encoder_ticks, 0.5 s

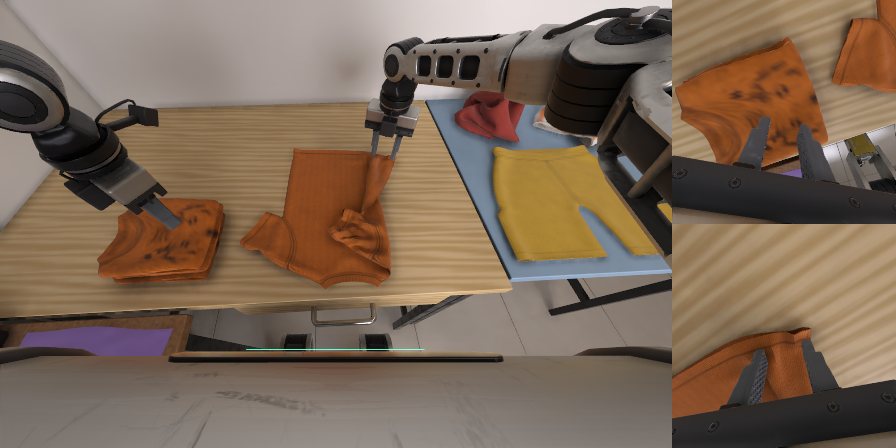R joints 91 13 -114 50 106 -72 55, 582 -127 833, 0 0 -100, -34 -94 0, 40. L joints 114 77 -117 131 92 -84 20, 323 294 917, 0 0 -100, -54 -84 0, 32. Torso joints 374. Base. Head 0 58. Camera 109 0 1233, 53 0 -85, 0 -100 0
3080,2190,751,2618,3258,1224,2668,40,3347,2922,717,3533,3092,1092,2272,32,374,0,0,2048,2048,2708

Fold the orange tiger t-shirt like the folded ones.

3064,2205,749,2630,3247,1242,2669,40,3347,2922,717,3534,3092,1092,2273,32,374,0,0,2048,2048,2709
